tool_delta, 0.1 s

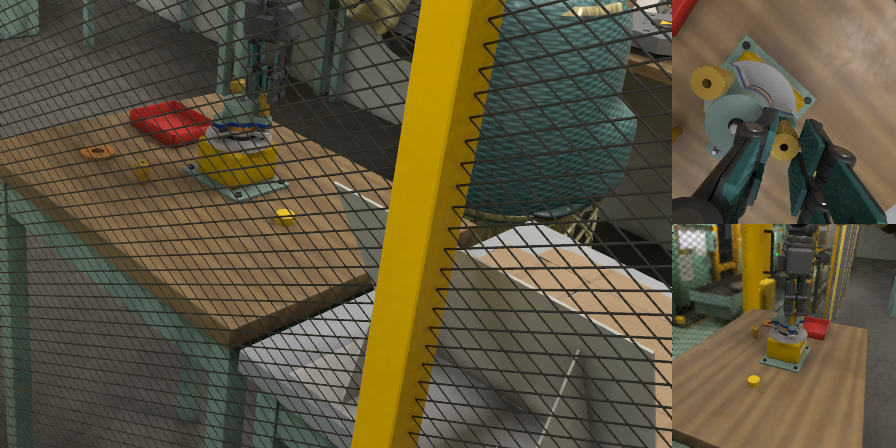R -51 548 1508, 0 100 0, 94 0 -34, 21. Camera 726, 5 46 89, 99 -12 0

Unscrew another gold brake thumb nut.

R500500500499500500479
